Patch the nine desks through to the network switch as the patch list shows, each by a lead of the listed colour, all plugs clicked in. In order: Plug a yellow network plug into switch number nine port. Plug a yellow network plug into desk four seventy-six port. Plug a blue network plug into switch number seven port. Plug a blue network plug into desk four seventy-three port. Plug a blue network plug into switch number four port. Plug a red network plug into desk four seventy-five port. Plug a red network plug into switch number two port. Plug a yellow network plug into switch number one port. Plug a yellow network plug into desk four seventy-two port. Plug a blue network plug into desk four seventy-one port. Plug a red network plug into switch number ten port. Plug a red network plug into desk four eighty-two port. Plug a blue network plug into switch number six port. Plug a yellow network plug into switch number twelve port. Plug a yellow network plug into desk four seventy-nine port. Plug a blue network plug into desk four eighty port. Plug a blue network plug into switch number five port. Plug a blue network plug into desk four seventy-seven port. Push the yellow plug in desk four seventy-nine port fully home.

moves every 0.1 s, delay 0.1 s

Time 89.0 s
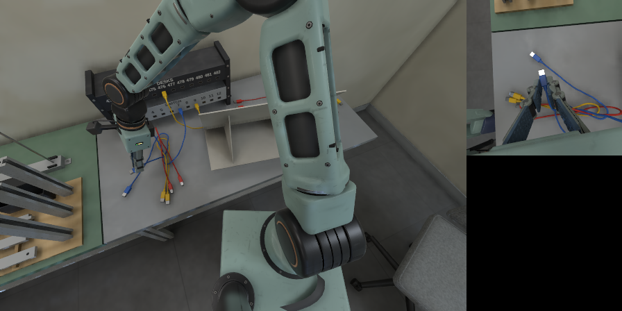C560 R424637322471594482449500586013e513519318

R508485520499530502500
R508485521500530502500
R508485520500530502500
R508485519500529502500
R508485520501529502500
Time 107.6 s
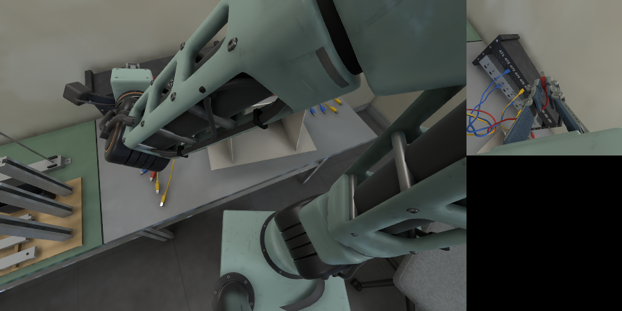C560 R443574348462530587514408538011e536497270

R502500502500501500500 B500500502
R503500503 B499500504
R503500504500501500500 B499500506
R505500505500501500500 B499501507
R506500506500502500500 B499501508
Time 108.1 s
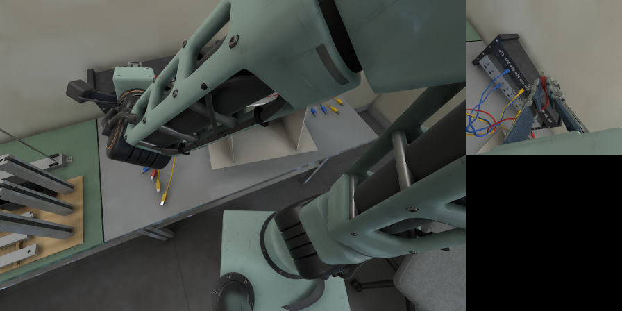C560 R445574349463530588514408537011e536497270

R507500507501502500500 B498500509
R508500508501502500500 B498500511
R509500510500503500500 B498501513
R509500510500503500500 B498501514
R510500511500503500500 B498500515
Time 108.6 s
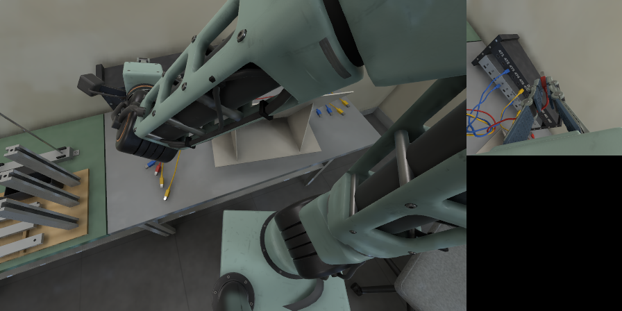C560 R449574354466530589516408536011e537497270

R513500512500503500500 B498500516
R513500512500503500500 B497501517
R513500512500504500500 B497501518
R514500513500504500500 B497501519
R516500514500504500500 B497501520
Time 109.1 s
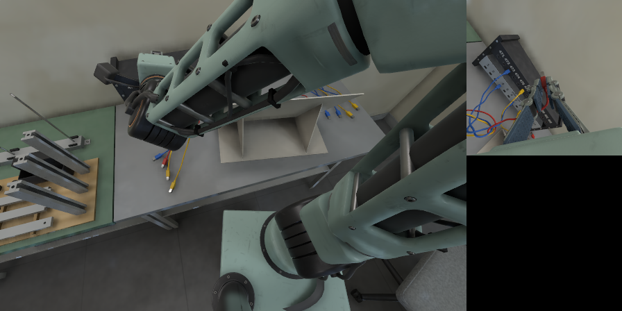C560 R455574360471530591518408535011e538497271

R517500514500504500500 B497501521
R517500514500505499500 B496501522
R518500514500505499500e499499498 B496501522
R518499514500505500500e500499498 B496501523
R519500515500505500500e502500499 B497501523
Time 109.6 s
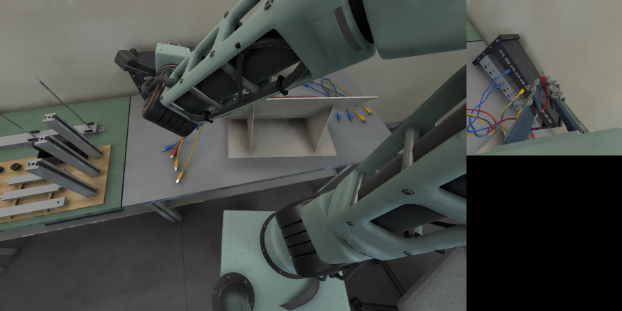C560 R464574368479530593520408534011e539497271

R520500515500505500500e502501500 B496501524
R520500514500505500500e503500500 B496501524
R521500513500505500500e502500500 B496501525
R521500513500504500500e502500500 B496501525
R521500513501505500500e502499501 B496501524
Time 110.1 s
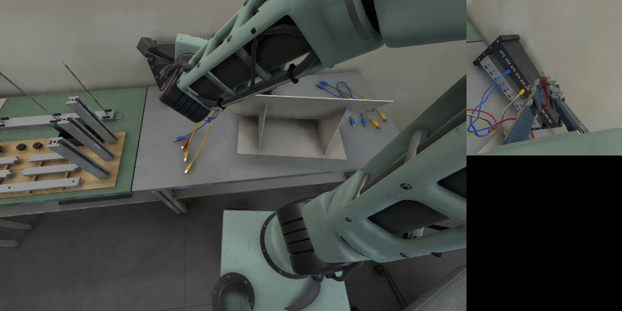C560 R475574376488530595523408532011e540497271

R521500512500505500500e501500501 B496501524
R521500512500505500500 B496501524
R522499512500505500500 B496501524
R521500511500505500500 B497501524
R520500511500504500500 B497501523
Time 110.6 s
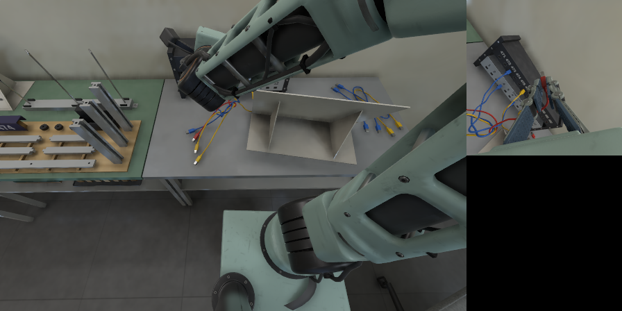C560 R487574382496530595526408530011e541498271

R520500510500504500500 B496501522
R520499509500504500500 B496501522
R519499508500504500500 B497501521
R519500508500504500500 B497501520
R518500508500504499500e495500498 B497500519
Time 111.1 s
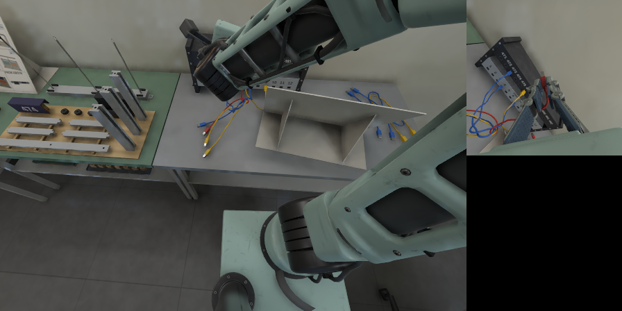C560 R498574388503530595529408528011e543498272

R518500507500504499500e494499497 B497500519
R516500506500504500500 B497501517
R515500505500503500500 B497501516
R514500504500503500500 B498501515
R514500504500503500500 B498501514
